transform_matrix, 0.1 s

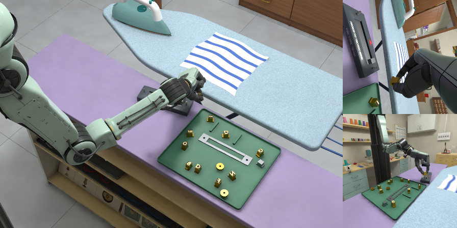R 711 118 112, 55 -13 -83, 42 90 14, 3, tips 20 40 148, 22 71 150, 8 54 76, -13 51 68. Camera 43 -875 1408, 31 57 -76, 87 -49 -1
matrix: -0.725 0.417 0.548 0.711 0.420 0.898 -0.127 0.118 -0.545 0.138 -0.827 0.112; gripper: 0.003; thumb: 0.020 0.040 0.148; index: 0.022 0.071 0.150; middle: 0.008 0.054 0.076; ring: -0.013 0.051 0.068

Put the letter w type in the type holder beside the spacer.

matrix: -0.671 0.528 0.520 0.698 0.517 0.837 -0.182 0.138 -0.531 0.147 -0.834 0.111; gripper: 0.000; thumb: 0.022 0.059 0.142; index: 0.024 0.054 0.143; middle: 0.008 0.053 0.076
